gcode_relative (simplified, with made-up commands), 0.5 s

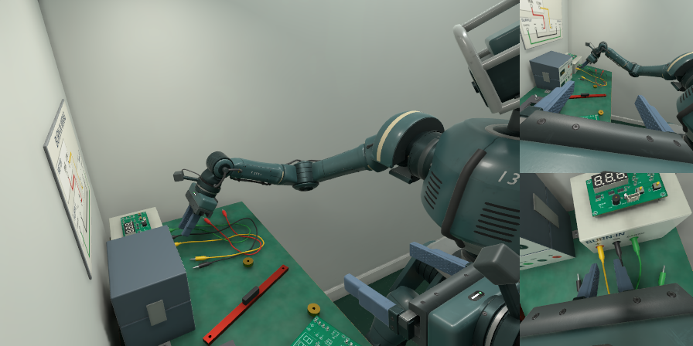R 599 -433 80, 56 2 -83, 4 -100 0, 27. L 408 87 299, 6 -98 -21, -100 -7 3, 110. Base. Camera 681 299 586, -36 -83 -43, -91 40 -2

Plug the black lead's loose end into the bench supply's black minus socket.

T1 G91 G1 X-54.8 Y71.9 Z-6.8 A-0.2 B0.2 C-2.5 S27.4
